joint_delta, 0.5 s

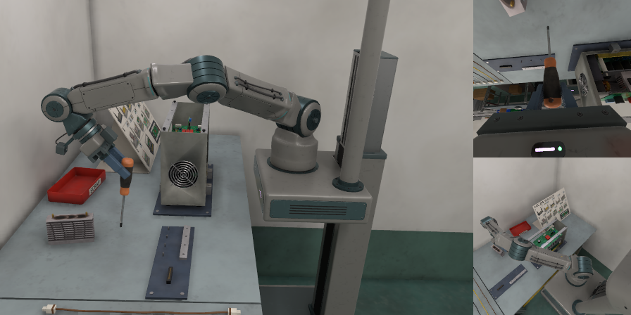R joints 138 -65 129 60 45 116 -2, 536 234 179, -67 0 -75, 0 -100 0, 33. Torso joints 507. Base. Camera 320 1250 639, -6 -92 -38, -100 4 6

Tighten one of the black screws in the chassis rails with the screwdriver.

R507505519502487490505499 T497 B500500500
